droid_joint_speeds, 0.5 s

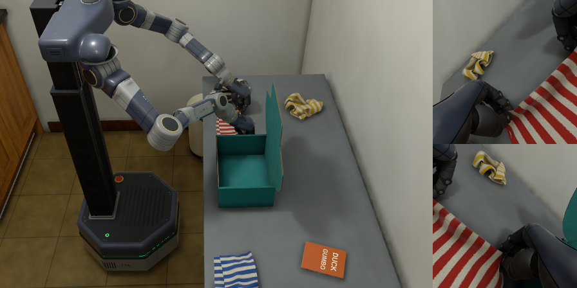R joints 35 65 -103 82 34 -51 58, 567 -107 828, 0 0 -100, 99 16 0, 0, tips 15 51 120, 24 58 126, 4 51 123, -13 50 122, -28 52 110. L joints 32 54 -91 82 25 -59 55, 562 82 828, 0 -1 -100, -99 12 0, 0, tips 17 -47 122, 24 -58 126, 5 -54 125, -13 -49 122, -28 -51 109. Torso joints 609. Base. Camera 464 -1420 2044, 0 72 -69, 100 0 0

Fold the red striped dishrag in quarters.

[-0.04, 0.02, 0.03, -0.07, 0.05, 0.02, -0.04, 0.81, -0.011, -0.102, 0.042, 0.004, 0.067, 0.021, -0.002, 0.035, 0.010, 0.000, 0.033, 0.000, 0.000, 0.034, 0.000, -0.03, 0.05, 0.00, -0.06, 0.06, 0.03, -0.01, 0.80, -0.011, 0.101, 0.041, 0.004, -0.066, 0.019, -0.001, -0.047, 0.009, 0.000, -0.038, 0.002, 0.000, -0.028, 0.000, -0.001, 0.000, 0.000, 0.000]
